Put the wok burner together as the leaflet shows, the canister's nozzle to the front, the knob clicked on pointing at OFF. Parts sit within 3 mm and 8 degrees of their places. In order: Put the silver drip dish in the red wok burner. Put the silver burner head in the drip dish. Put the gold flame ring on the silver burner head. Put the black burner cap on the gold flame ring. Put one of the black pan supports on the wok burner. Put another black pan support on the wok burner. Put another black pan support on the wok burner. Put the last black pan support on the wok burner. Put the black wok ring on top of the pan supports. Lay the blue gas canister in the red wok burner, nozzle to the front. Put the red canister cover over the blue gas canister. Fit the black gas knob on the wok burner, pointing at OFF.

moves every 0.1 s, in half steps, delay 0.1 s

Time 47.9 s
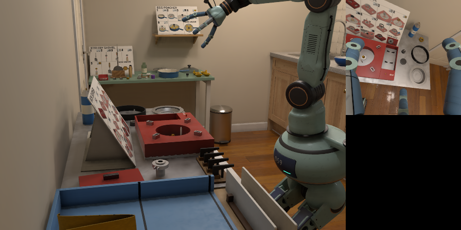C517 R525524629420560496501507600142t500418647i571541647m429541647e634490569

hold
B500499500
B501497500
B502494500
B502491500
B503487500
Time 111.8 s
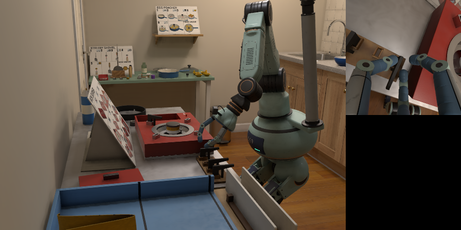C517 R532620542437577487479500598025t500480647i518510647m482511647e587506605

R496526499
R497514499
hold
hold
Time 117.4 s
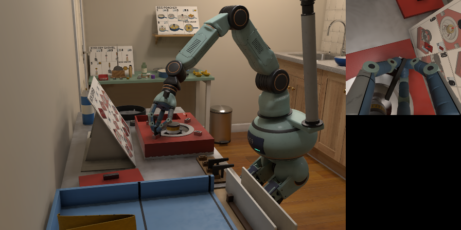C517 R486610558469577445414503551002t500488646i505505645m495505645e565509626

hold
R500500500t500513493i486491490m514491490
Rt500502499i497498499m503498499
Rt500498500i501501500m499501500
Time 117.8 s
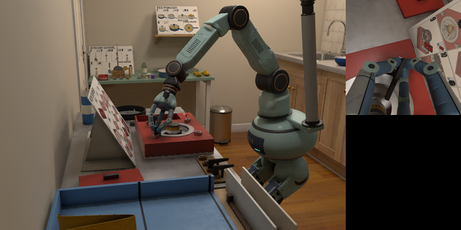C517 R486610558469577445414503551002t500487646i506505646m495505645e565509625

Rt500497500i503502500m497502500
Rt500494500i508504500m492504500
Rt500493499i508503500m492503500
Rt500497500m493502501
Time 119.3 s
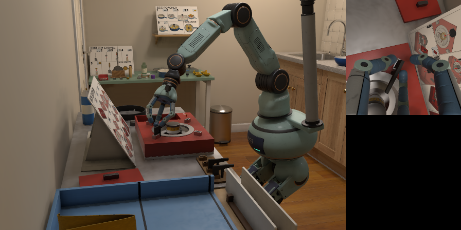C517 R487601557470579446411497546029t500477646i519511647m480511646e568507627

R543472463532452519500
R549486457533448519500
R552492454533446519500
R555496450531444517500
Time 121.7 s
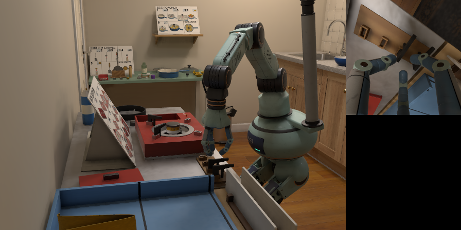C517 R537614516500600500523500403030t500477646i520511647m480511646e576526589

R496524501500504500500
R496534501
R498538501500502500500
R500536500
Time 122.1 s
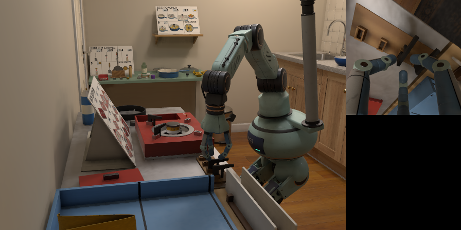C517 R537620516500600500521500402030t500477646i520511647m480511646e575528588

R499528498
R500514500
R500504500
hold
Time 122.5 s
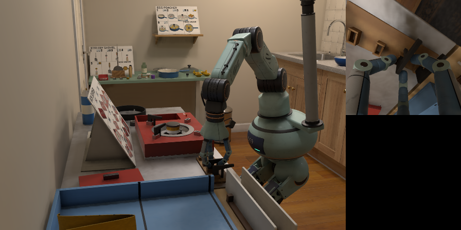C517 R537625516500600500521500402030t500477646i520511647m480511646e574530587

hold
Rt500505500i495497500m504498500
hold
Rt500505500i495497500m504498500
Rt500505500i495497499m504498500
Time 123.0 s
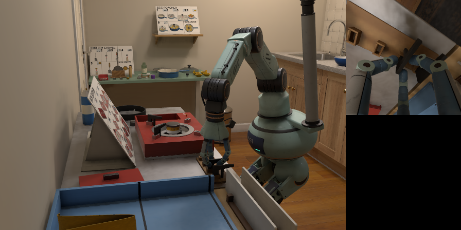C517 R537625516500600500521500402023t500481646i517510647m482510646e574530587

Rt500505500i495497499m504498500
Rt500505500i495497500m504498500
Rt500505500i496498500m504498500
Rt500499500i501500500m504498500
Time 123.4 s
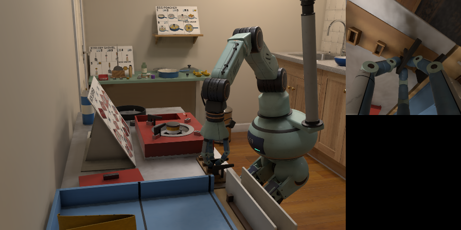C517 R537625516500600500521500402012t500486647i511507647m487508647e574530587

Rm504497500
Rm505497499
Rm505497500
Rt500502499i499499499m501499499
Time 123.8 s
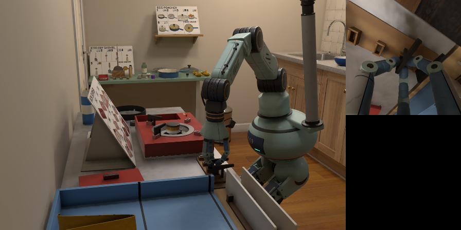C517 R537625516500600500521500402011t500485647i512507647m491506647e574530587

Rt500510495i489494494m509494494
Rt500518491i480488487m518488486
Rt500522488i477486483m523485481
Ri481487486m520485483
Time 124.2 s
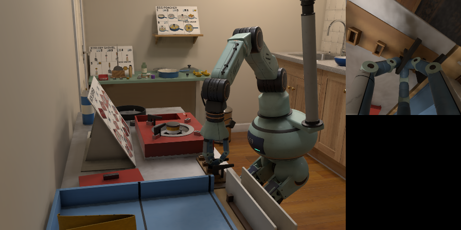C517 R537625516500600500521500402003t500487646i507505644m495505645e574530587

Rt500520488i480487484m521486482
R500492500
R500476500
R499454503500506500500
R497434509500518500500
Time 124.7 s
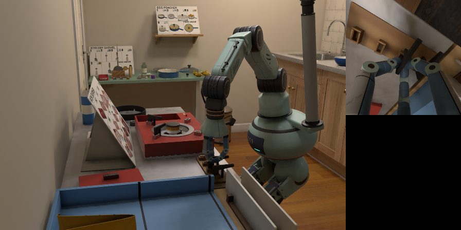C517 R537622516500600500520500402002t500488646i506505644m495505645e574529588

R495424523500534500500
R492428540502552499500
R488442554502562499500
R484456568500564500500
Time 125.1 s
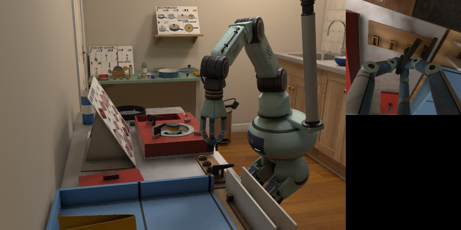C517 R535606522500600500490500401002t500488646i506505644m496505645e576521594

R483470577500564500500
R482480586502564499500
R481488590502564499500
R480494593500564500500
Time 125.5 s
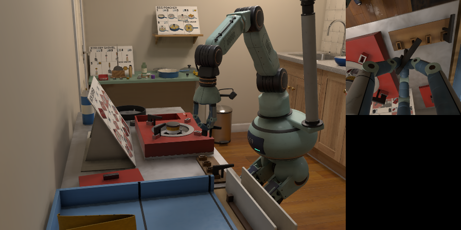C517 R531600540499600500444500417002t500488646i506505644m496505645e577511606

R479496595500564500500
R479496597502566499500
R480494595502564499500
R480494595502564499500
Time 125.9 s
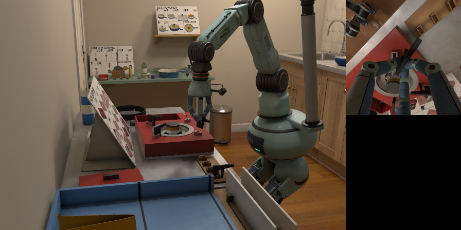C517 R526600561500600500411499454002t500488646i506505644m496505645e579503619

R479496595502566499500
R479496595502566499500
R479496595500564500500
R480496595500562500500
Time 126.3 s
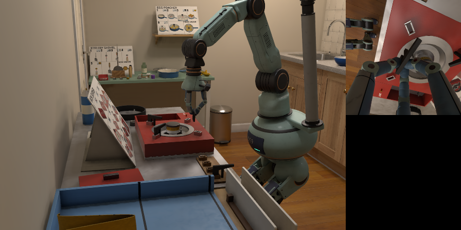C517 R521599582500600500400500502002t500488646i506505644m496505645e582498629

R480498593502562499500
R482504586502558499500
R486514568502546499500
R491524543503528501500
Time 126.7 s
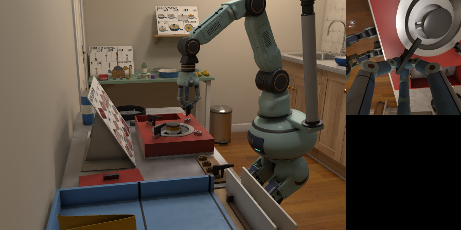C517 R517599601500600499411501546002t500488646i506505644m496505645e585496636

R495522518503512501500
hold
R500502500
hold
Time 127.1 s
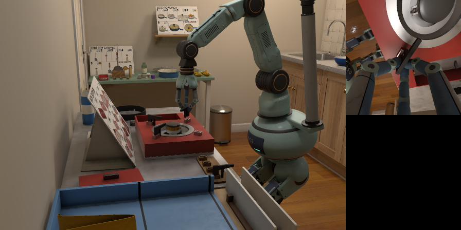C517 R516603605500600500416500554002t500488646i506505644m496505645e584496637

hold
R500500500498502501500
R500504500
R498506501496502499500
R498510501493502498500
